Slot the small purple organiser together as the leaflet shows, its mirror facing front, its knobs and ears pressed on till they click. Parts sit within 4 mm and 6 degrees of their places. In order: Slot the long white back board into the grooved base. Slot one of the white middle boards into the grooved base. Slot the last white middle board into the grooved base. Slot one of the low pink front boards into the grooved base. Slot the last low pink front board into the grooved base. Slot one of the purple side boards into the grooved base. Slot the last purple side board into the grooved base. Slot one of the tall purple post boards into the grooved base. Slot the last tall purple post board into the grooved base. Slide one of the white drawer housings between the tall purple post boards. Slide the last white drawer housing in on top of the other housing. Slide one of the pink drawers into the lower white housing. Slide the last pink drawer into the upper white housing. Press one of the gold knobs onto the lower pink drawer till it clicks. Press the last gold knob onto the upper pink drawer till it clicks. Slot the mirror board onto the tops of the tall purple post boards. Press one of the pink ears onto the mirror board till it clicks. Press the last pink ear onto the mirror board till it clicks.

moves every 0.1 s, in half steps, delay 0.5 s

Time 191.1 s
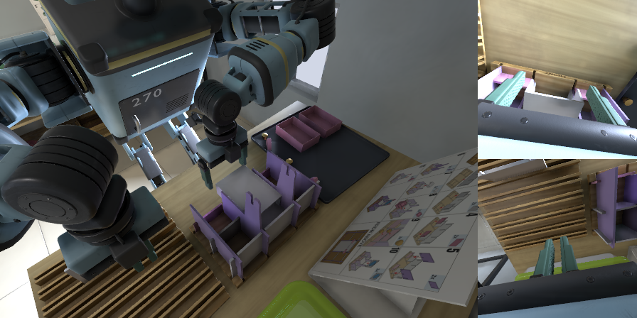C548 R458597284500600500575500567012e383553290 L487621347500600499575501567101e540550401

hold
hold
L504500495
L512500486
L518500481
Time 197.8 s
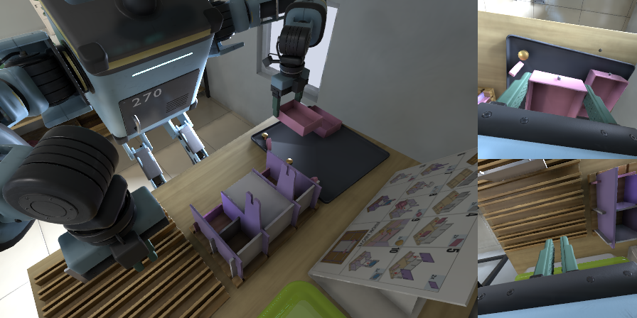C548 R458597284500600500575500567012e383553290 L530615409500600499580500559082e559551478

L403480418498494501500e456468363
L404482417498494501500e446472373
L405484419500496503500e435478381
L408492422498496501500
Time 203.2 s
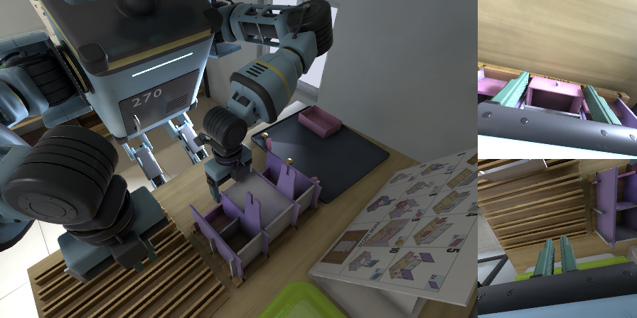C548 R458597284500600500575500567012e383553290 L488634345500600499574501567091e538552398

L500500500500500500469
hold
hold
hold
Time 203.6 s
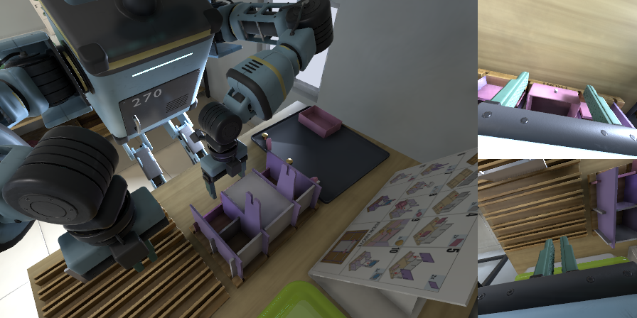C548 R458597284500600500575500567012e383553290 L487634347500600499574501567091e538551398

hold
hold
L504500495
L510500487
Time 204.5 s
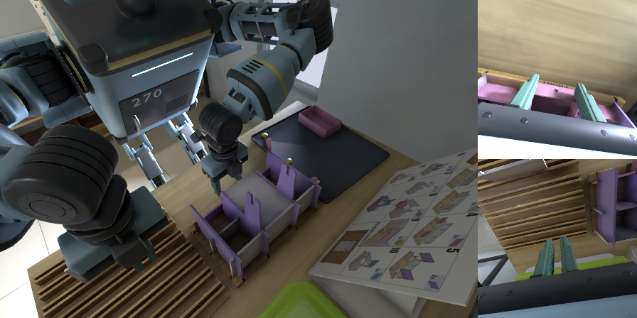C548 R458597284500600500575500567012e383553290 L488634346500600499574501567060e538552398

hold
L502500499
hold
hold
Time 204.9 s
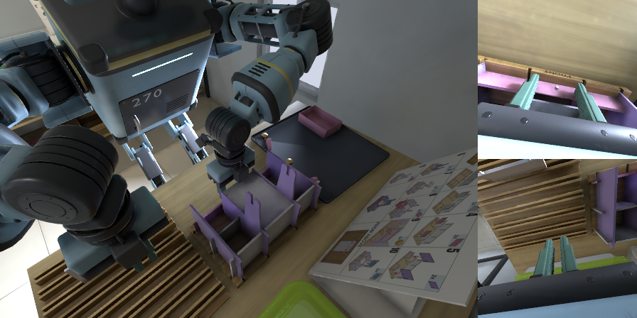C548 R458597284500600500575500567012e383553290 L492633341500600499574501567060e538553398

L492490509501500502536
L486482518
L498476527500502500500
L515478539
L534486565500502500500e541478554
L548494589e554478577
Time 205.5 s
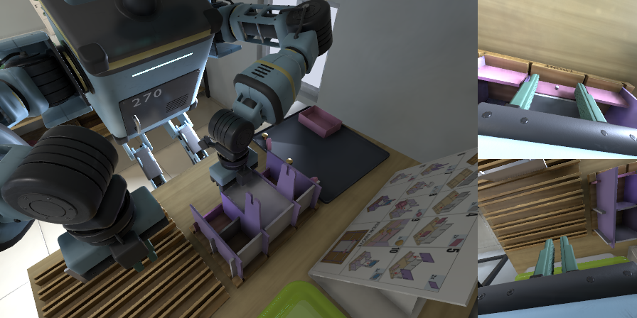C548 R458597284500600500575500567012e383553290 L493633340500600499574501567060e538553398

L556498603500502500500e558484592
L557502608502504499500e556494600
L560498605502504499500e550494608
L562502604502504499500e543500616
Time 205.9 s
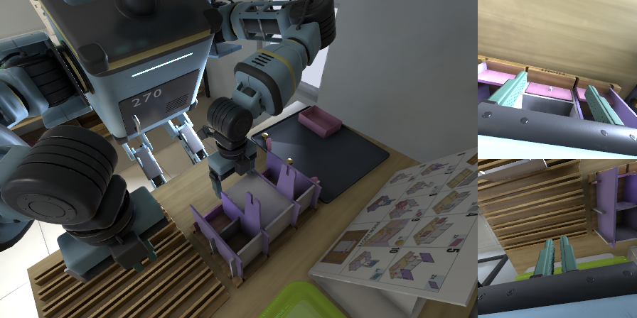C548 R458597284500600500575500567012e383553290 L493629348500600499575501566096e544549405

L568500602500504500500e534502627
L571498599e523508633
L576498596502502499500e516512643
L577500595502504499500
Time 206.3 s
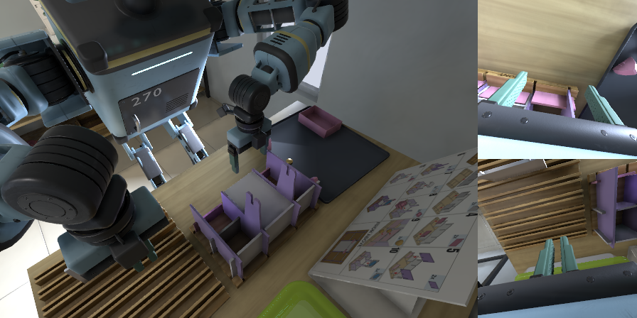C548 R458597284500600500575500567012e383552290 L505628370500600499577501564096e555546427

L582500591e491548650
L584500587502504499500e478550645
L590500585e465544632
L589500581502502499500e459546614
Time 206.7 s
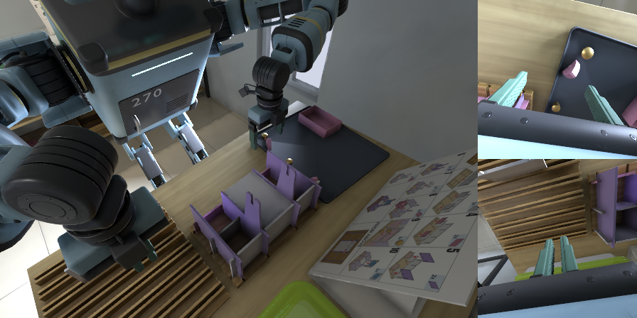C548 R458597284500600500575500567012e383553290 L520628391500600499578501563096e561548456

L587500577502502499500
L579500571503504500500
L560498552
L540500532
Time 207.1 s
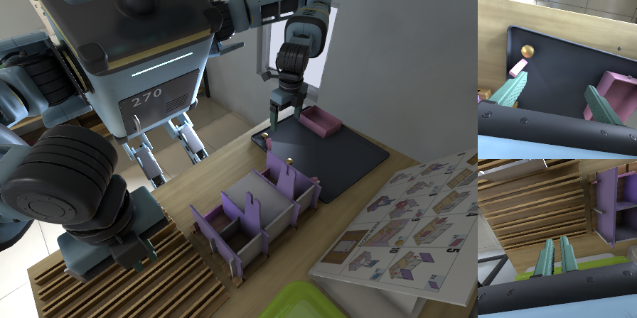C548 R458597284500600500575500567012e383553290 L538628411500600498580501560096e557558488

L522500516
hold
hold
hold
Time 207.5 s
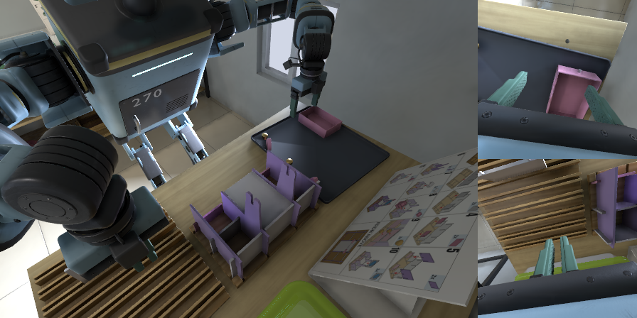C548 R458597284500600500575500567012e383553290 L555628426500600499581501558096e548565505

L500520500
L498542501
L498550501
L500542500
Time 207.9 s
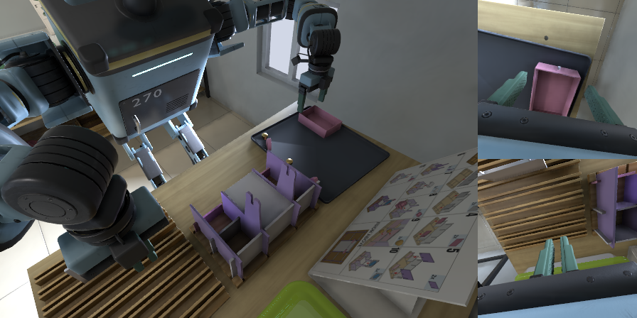C548 R458597284500600500575500567012e383553290 L559628429500600499581500558096e547566506

L500526500
hold
hold
hold
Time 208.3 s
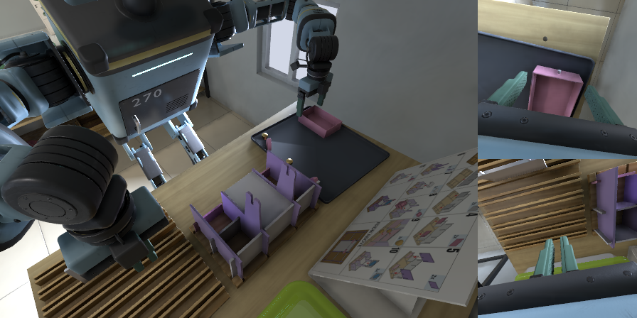C548 R458597284500600500575500567012e383553290 L558635430500600500581500558096e547566505

L500500500500500500460
L500500500500500500460
L500500500500500500460
L500500500500500500490
L500500500500500500490
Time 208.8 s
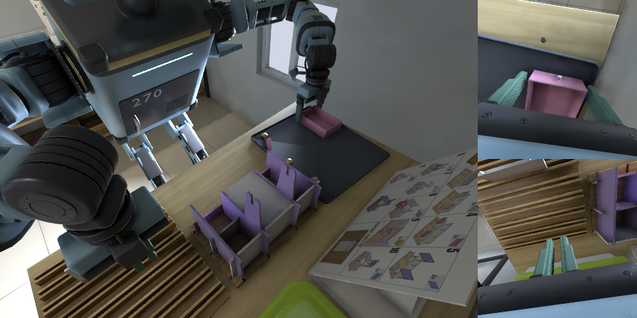C548 R458597284500600500575500567012e383553290 L558638430500600499581500558096e548566505

L500500500500500500490
hold
hold
hold
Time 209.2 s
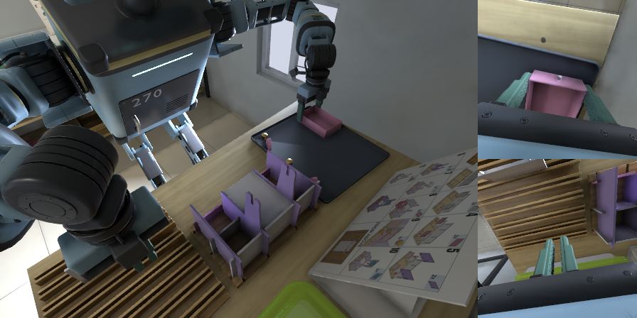C548 R458597284500600500575500567012e383553290 L558638430500600499581500558082e548566505

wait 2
L500474500
L498448497
L483432485
L463430471500498500500
L436442449
L414460430500498500500e540458427
L405470422500496500500e547450406
L405472422e542444393
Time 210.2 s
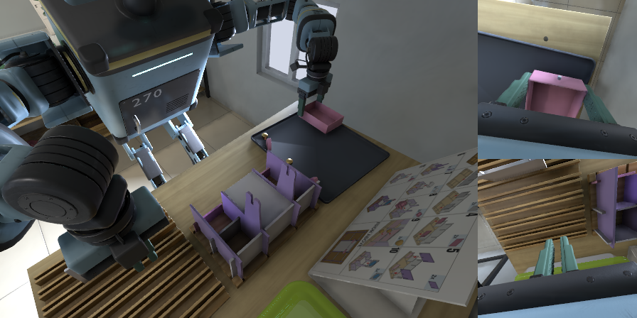C548 R458597284500600500575500567012e383553290 L557629428500600499581500558082e547565505

L402472421500496503500e535444381
L402470421e523446369
L402472421500496503500e510448362
L401472420e496450357
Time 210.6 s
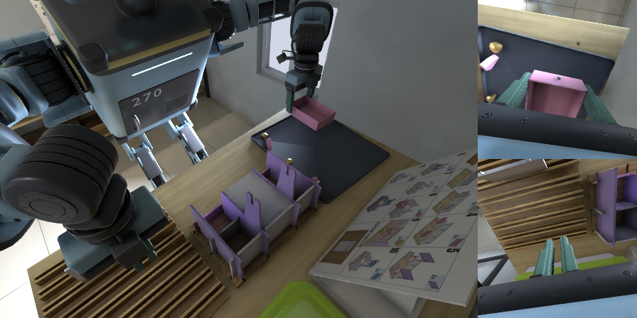C548 R458597284500600500575500567012e383552290 L540619415501600499580499560082e555557491

L404472420498496501500e482454361
L404472420498496501500e471460366
L401470420e454460367
L401470420498498501500e445466376
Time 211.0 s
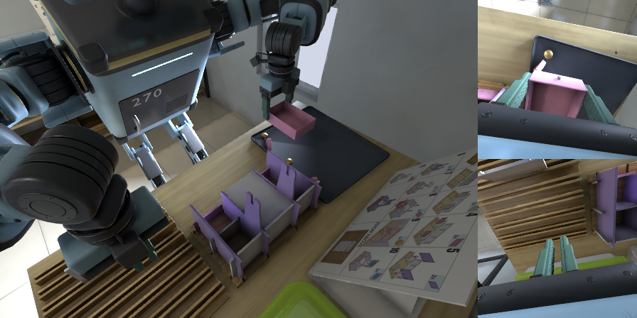C548 R458597284500600500575500567012e383553290 L519613398500600500578500562082e561545462

L402472421498496501500e437474384
L406478423500496503500e430478395
L420504435
L438534449498498501500
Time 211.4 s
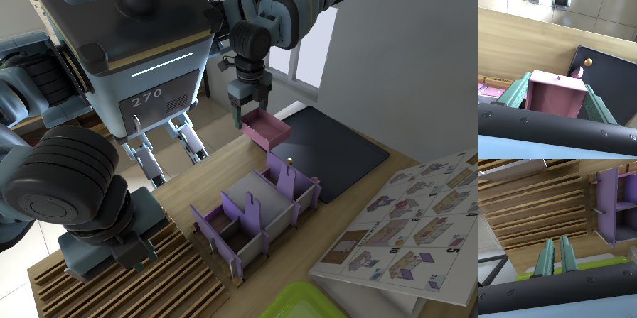C548 R458597284500600500575500567012e383553290 L498606381500600500577500564082e554536432

L464570469
L486592485e485544461
L496584495e493538475
L500556500
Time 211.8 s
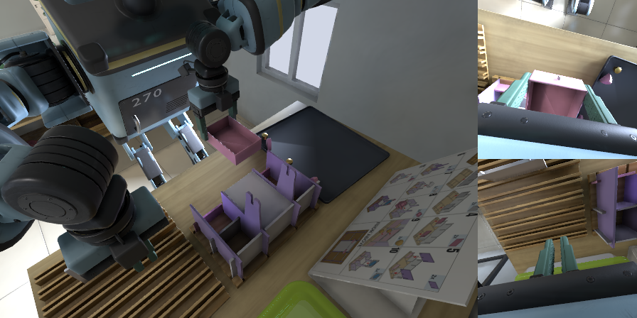C548 R458597284500600500575500567012e383553290 L478603366500600501575500566082e540532410

L503528500
hold
hold
hold
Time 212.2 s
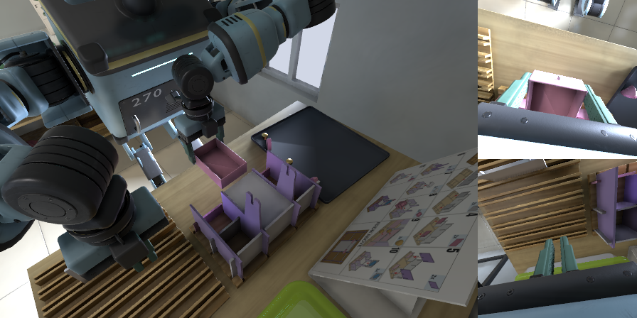C548 R458597284500600500575500567012e383553290 L473619362499600500575500566082e536540400

L502500499
L503504498
L505508496
L506506495
L508502494
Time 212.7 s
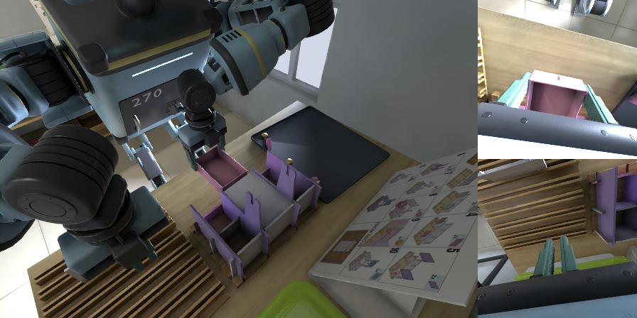C548 R458597284500600500575500567012e383553290 L474623362499600500575501566082e536542400

L508500491
L508500491
L507500492
L505500496
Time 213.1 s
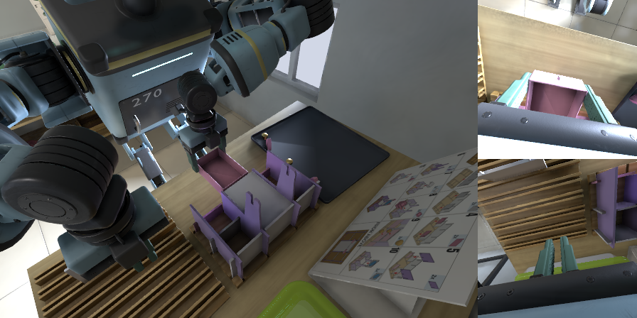C548 R458597284500600500575500567012e383553290 L474624361499600500575501566082e536542400

hold
hold
hold
L510500487
